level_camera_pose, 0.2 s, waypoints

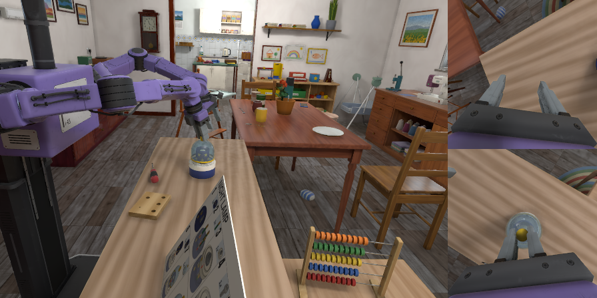R -68 378 1081, 26 94 24, 69 0 -73, 23. L -29 395 1339, 38 92 11, -49 31 -82, 68. Base. Camera 1328, 2 37 93, 100 -5 0
R483594520526594524569500427023 L493599585538592511451531418068 B500500500

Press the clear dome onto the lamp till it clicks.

R483595520526594524569500427000
